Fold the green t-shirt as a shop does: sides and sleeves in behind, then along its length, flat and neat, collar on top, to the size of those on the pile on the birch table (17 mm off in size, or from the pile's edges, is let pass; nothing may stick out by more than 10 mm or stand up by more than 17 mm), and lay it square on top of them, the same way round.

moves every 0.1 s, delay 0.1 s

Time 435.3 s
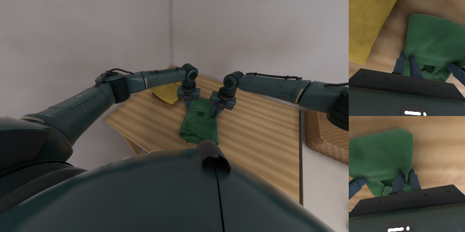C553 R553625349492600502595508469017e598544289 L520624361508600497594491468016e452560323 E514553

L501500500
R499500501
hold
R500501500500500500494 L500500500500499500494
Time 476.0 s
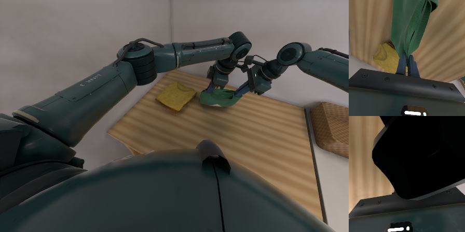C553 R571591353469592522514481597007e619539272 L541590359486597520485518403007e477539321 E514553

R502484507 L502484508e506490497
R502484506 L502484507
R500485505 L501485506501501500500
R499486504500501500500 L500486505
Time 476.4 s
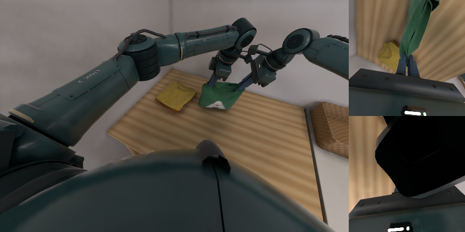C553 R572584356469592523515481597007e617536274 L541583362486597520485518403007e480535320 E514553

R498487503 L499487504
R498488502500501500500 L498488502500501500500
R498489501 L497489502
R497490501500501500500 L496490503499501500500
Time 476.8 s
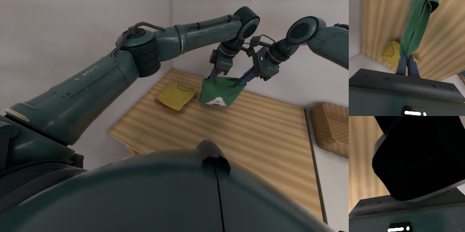C553 R571578358469592523517481597007e616533275 L541577363487597521483519403007e480532319 E514553

R495490500499502500500 L495490503499502501500
R495491500499502500500 L495491502
R495492500499501500500 L495492501499501500500
R495493500499501500500 L495493502499501500500
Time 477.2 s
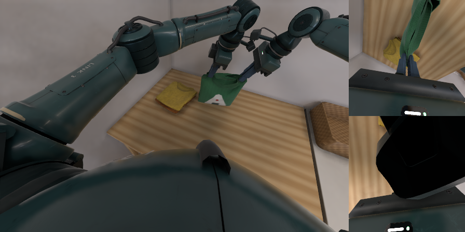C553 R569574358470593523519482597007e615531276 L539573364486597520481517403007e480529320 E514553

R495494500499502500500 L496494502499502500500
R496495500 L496495501
R496495500499501501500 L496495500499501500500
R496496500 L497496501
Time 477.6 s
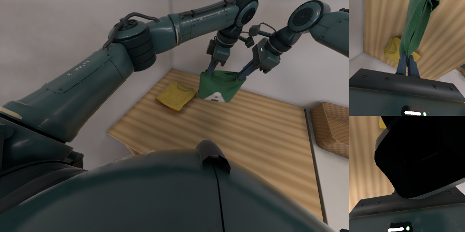C553 R567572358470593522521484596007e614530277 L537570365487597519479516404007e478528320 E514553

hold
hold
hold
hold
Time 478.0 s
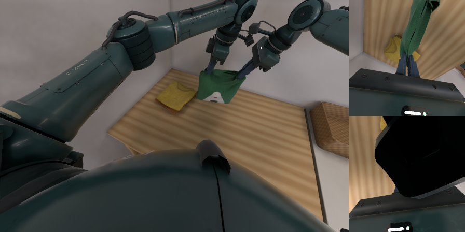C553 R566571358470593522521485596007e614530277 L536570365487597518479515404007e477528320 E514553

hold
hold
hold
hold
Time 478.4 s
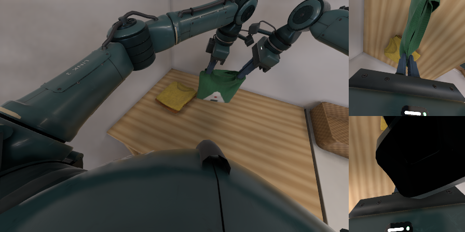C553 R566571358470593522521485596007e614530277 L536570365487597518479515404007e477528320 E514553

R500499500
hold
hold
hold
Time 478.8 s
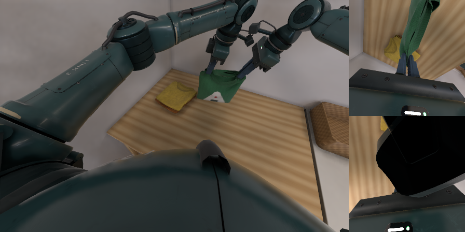C553 R566571358470593522521485596007e614530277 L536570365487597518479515404007e477528320 E514553

hold
hold
hold
hold
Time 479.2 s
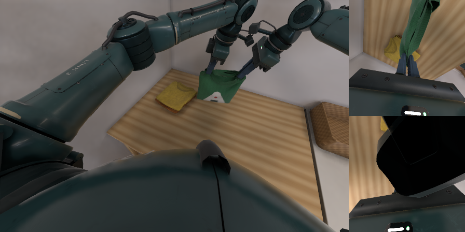C553 R566571358470593522521485596007e614530277 L536570365487597518479515404007e477528320 E514553

R499500500500501500500 L498499500
R497500500 L497499500500501501500
R495500500 L496499501
R494499501499501500500 L495500501499501500500
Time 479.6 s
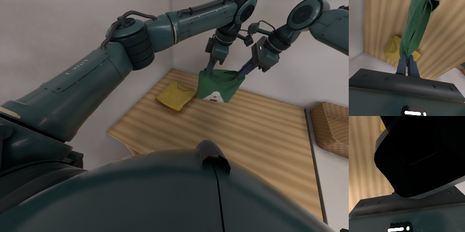C553 R566571358470593522522485596007e614530277 L536569365487597518478515404007e477528321 E514553

R493499501499502500500 L493499502499502500500
R492499501499502500500 L491499502
R490499501499502500500 L490499502499502500500
R488499501499502500500 L489499503499503501500
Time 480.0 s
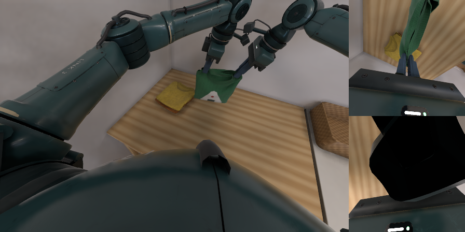C553 R562570358470593521524486596007e612529279 L532569365487597518476514404007e474528322 E514553

R486499501499503500500e494495505 L487499504499503501500
R486498501499503501500e494495505 L487499503499502501500
R484498501498503501500e493497505 L485499503498503501500
R484499501498503501500e491498508 L485498504498503500500
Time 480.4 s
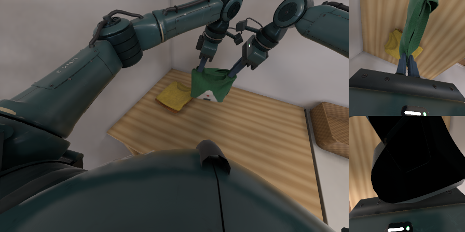C553 R556570358471593521528488595007e610528281 L527569367486598517471512405007e469528324 E514553

R482499501498503501500e491497507 L484498505498503500500
R481498501498504501500 L483498505498504501500
R481499501498504501500 L482499505498504501500
R481500501498504501500 L481499505497504501500e484497502
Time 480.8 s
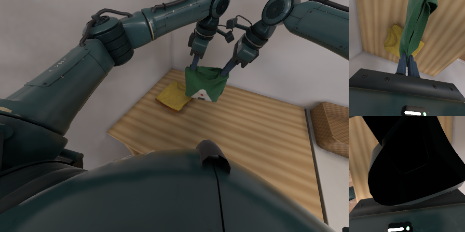C553 R548569359471594519534491594007e605526284 L519568369486598514466509406007e463528325 E514553

R479500501498504501500 L480500505497504501500
R479499501497504501500 L481499505497504501500
R478499501497504501500 L480500505497504502500
R478500501497504501500 L480500506497504502500
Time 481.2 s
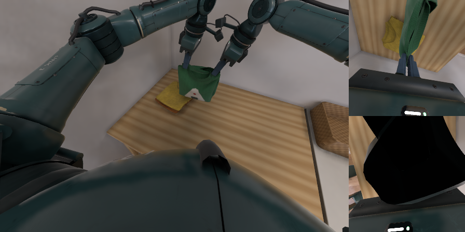C553 R539569359470594517540496592007e600526288 L511567371486598511460504408007e456527326 E514553

R479500501497504502500 L481500505497504502500
R479500502497504502500 L480500505497504502500
R479500502497504502500 L481500505497504502500
R478500501496504502500 L481500505496504502500
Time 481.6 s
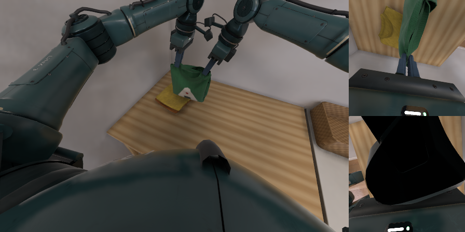C553 R529569359469594515545501589007e594526292 L502567373484598507454499411007e451528326 E514553

R479500501496504502500e484497507 L481500505496504502500
R480500501497504502500 L481500505497503502500
R481499501497503502500 L482500504497503502500
R482500500497503502500 L483500503497503502500
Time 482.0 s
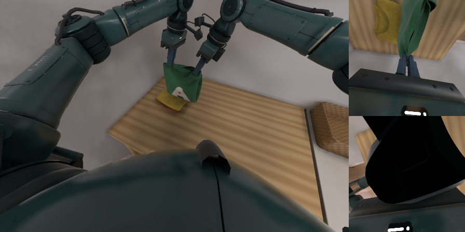C553 R520569360467594512550507586007e587525295 L494568375481598503450493414007e447528327 E514553

R482501500497503502500 L484500503497503502500e493493499
R483501500497502502500 L485501502497502502500e494490499
R484501500498502502500 L486501501498502502500
R485502499498502502500 L486502501498502502500
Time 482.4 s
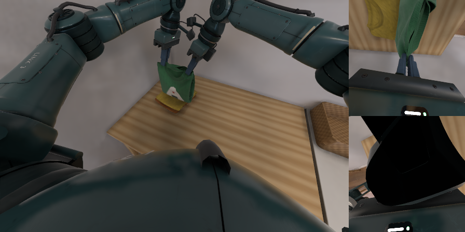C553 R513569359465593508553512584007e580526297 L487568376479598499447487416007e444526326 E514553

R487502499498502501500 L487502501498501502500
R488502499498501501500 L489503501498501501500
R490503500498501501500 L490503500498501501500
R491503500498501501500 L491502500498501501500
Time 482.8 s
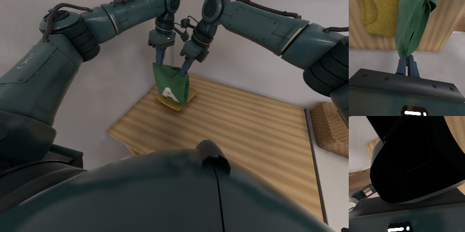C553 R507570359463593506555516582007e576527298 L481569376477597496445484418007e441526326 E514553

R492502499499501501500 L493502500499501501500
R494502499499501501500 L494502500499501501500e497495499
R495502500 L495501500e499492500
R496501500 L497500500e499494500
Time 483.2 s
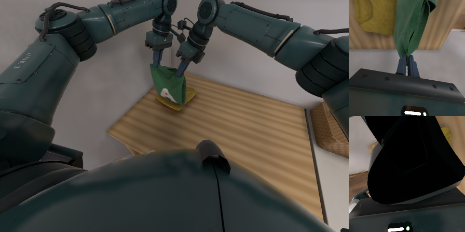C553 R504571359462593505556518581007e573528299 L478570376475597495444481419006e440526326 E514553

L498500500
L499500500
hold
hold
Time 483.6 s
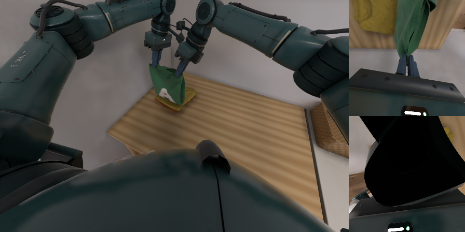C553 R503571359462593505556518581007e573528299 L477570376475597495444481419006e439524326 E514553

L500500500499500501500
hold
L500500500500500500500
hold
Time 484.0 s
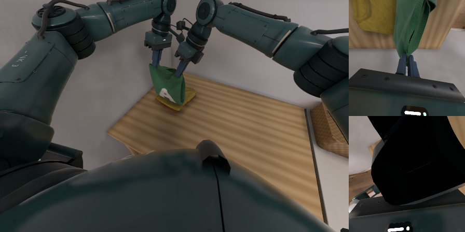C553 R503571359462592505556518581007e573528299 L478570376474596494444480419006e440524326 E514553

hold
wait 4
Le500495499
Le502485498
Le503481497
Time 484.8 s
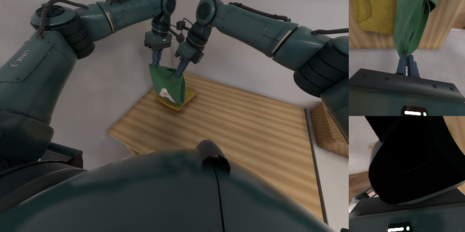C553 R503571359462592505556518581007e573528299 L477570376475597494444481419006e439523326 E514553

Le504480496
Le505482496
L501500500e506484496
Le507483495
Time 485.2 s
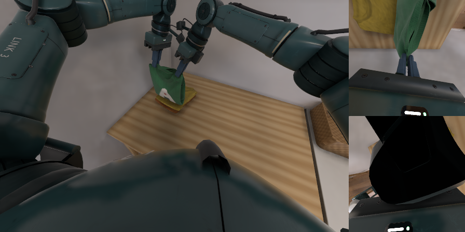C553 R503571359462592505556518581007e573528299 L478570376475597494444481419006e441515324 E514553

Le508482494
Le509483494
Le509485494
hold
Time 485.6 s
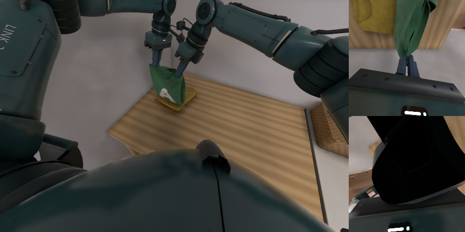C553 R503571359462592505556518581007e573528299 L478570376475597494445481419006e445508322 E514553

hold
L499500500
hold
hold
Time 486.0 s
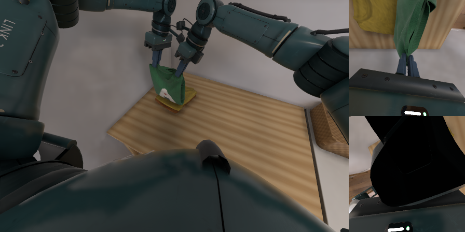C553 R503572359462592505556518581007e573528299 L478570376475597494444481419006e446506321 E514553

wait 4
R499500498499500501500 L499500498499500501500
R498500496 L498500496
R497500495498500501500 L498501495499501501500e495502501
R496500495498501502500 L497501495498501501500e494504501
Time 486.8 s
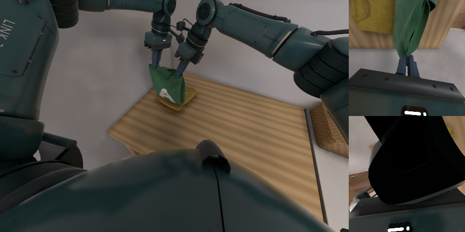C553 R502572358462592504556520581007e573528299 L477570375474596493445480419006e445506321 E514553

R496501495498501502500 L496502495e495505503
R497501495498500502500 L497502496498500501500e495504501
R496501494498500502500 L497502495498501501500e496504502
R495502494498501501500 L497502495498501502500e496504501
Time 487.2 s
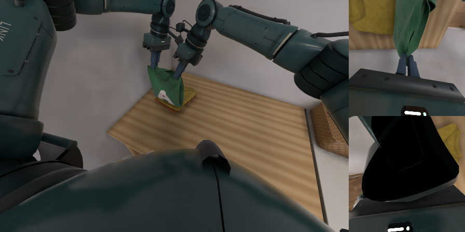C553 R501572356459591501556524580007e574529299 L476571373473596491444477420006e443508322 E514553

R495504494498501501500 L496504494498501502500
R496506494498501502500 L496506495498501502500
R499507497 L499507497
R501508500 L501508500
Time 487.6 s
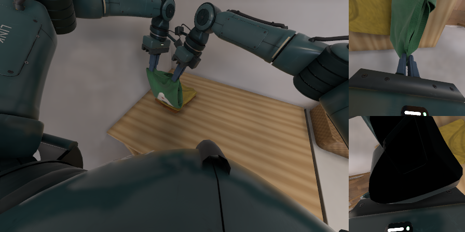C553 R499574353457590499556527578007e575531299 L474573371470595489444473422006e441509322 E514553

R502508503 L502508503
R504508505e498499501 L504508505
R505506507e497499501 L505506507500500499500
R506504508501500499500 L506504508501500499500
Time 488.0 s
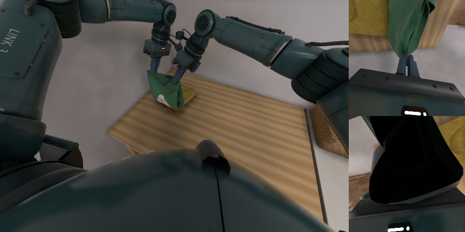C553 R500577354457590499556528578007e575532299 L475576372470595489444473422006e443511323 E514553

R507503508502500498500 L507503509502500499500
R507504509502500498500 L507504509502500499500
R507505509502500499500 L506505509502500498500
R506505508502500499500 L506505508502500498500
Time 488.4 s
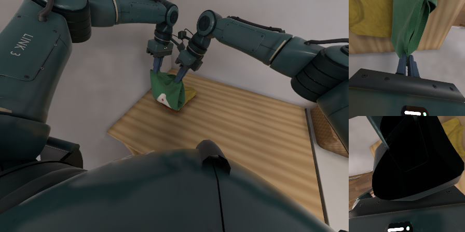C553 R503578358459591501557525578007e574532299 L478577376471595490443475422006e447514324 E514553

R506505508503500498500 L506505508503500498500
R505506508503500498500 L506505508503500498500
R506506508503500498500 L505506508503500498500
R506506508503500498500 L506506507503500498500
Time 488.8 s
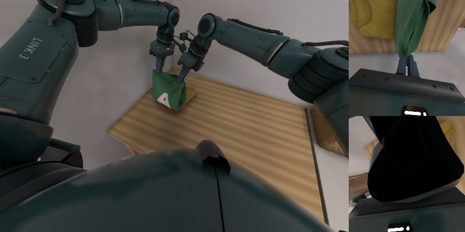C553 R505580361461592505557520579007e573533299 L480579380474596494443480421006e449516324 E514553

R506506508503500498500 L506506507503500498500
R505506507503500497500 L505506507503500498500
R505506507503500497500 L505506507503500498500
R506506507503500498500 L505506507503500498500
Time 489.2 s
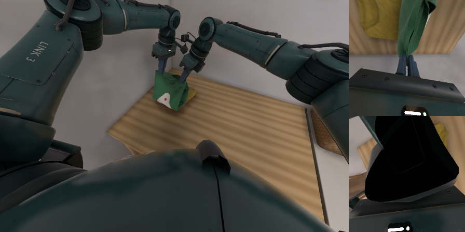C553 R508583365464593509558515580007e572533299 L483582383477597498442485420006e450518325 E514553

R506507507503500498500 L505506507503500498500
R505506507503500498500 L505506507503500498500
R504506507503500498500 L505506506503500497500
R505506506503500498500 L505506506503500497500
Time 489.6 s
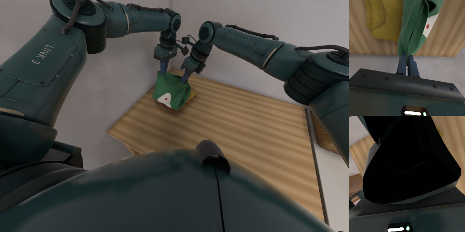C553 R510586368467593513558509581007e572534299 L485585386480598502442490419006e451520325 E514553

R505506505503500498500 L504506506503500498500
R504505506503500498500 L504506505503500498500
R504505506502500498500 L504506505503500498500
R504506505502500498500 L503505505503500498500
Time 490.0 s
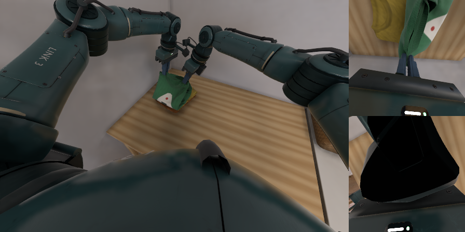C553 R512588371469594517558504581007e572535299 L487587388484598507442496419006e451522326 E514553

R504506505503500498500 L504505505503500498500
R503505504503500498500 L503505505502500498500
R503504504502500498500 L503505504502500498500
R503505504502500498500 L503504504503500498500
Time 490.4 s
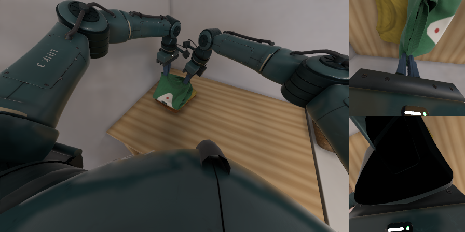C553 R513591373472594520558499582007e572536299 L488590391486598511442501419006e451523326 E514553

R502505504502500498500 L503504504
R502504503502500499500 L502504503502500499500
R502503503502500499500 L502504502502500499500
R503503503502501499500e500496501 L502503502502500499500
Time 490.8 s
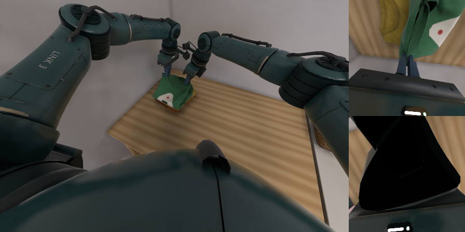C553 R514593374474594523558496582007e571537299 L490592392488598514442505419006e451524326 E514553

Re500495501 L501502502501500499500
hold
L500500500
hold
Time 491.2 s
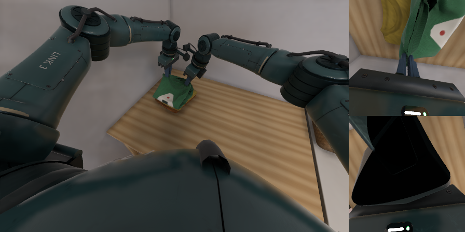C553 R515594375475594525558494581007e571536300 L490593393490598516442507419006e451525326 E514553

hold
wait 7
R500500501501500499500 L501500501
R501501502 L502500502501500499500
R502501503501499499500 L502501503
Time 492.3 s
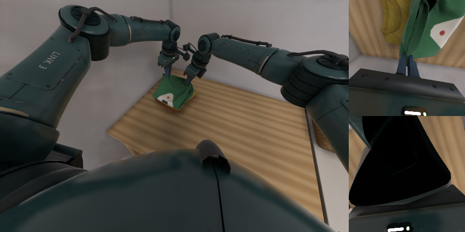C553 R515594375476594525558493581007e571536300 L490593393490598516442507419006e451525326 E514553

R503501503501499498500 L502501504502500499500
R503501504502500498500 L503501504502500499500
R503501504 L503501504502500498500
R504502505502500498500 L503502504502500498500
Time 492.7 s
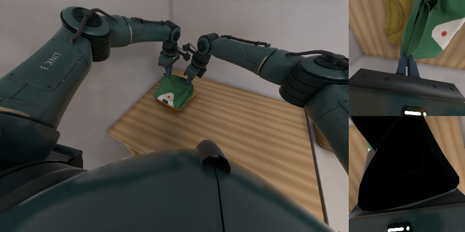C553 R516594377478594527557490581007e571536300 L491593395491598518442510419006e451525326 E514553

R504502505503500498500 L503502505502500498500
R504502505503500498500 L503502505502500498500
R504502505502500498500 L504502505503500498500
R504503505502500498500 L504503505
